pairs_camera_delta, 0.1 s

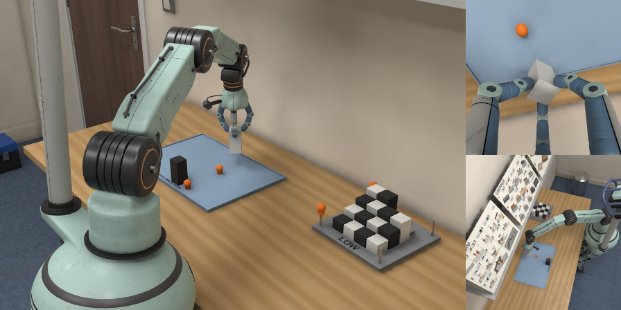R 7 -80 1904, 3 83 56, 4 -56 83, 36, tips 0 -24 145, 23 12 146, -24 12 146. Base. Camera 897, -3 -90 -44

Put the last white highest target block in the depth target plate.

position x=+30 y=-19 z=-39 rotation rx=-0.6 ry=-3.7 rz=-1.6 grip=-15 thumb thumb_x=+0 thumb_y=+12 thumb_z=-5 index index_x=-20 index_y=-10 index_z=-9 middle middle_x=+20 middle_y=-10 middle_z=-9
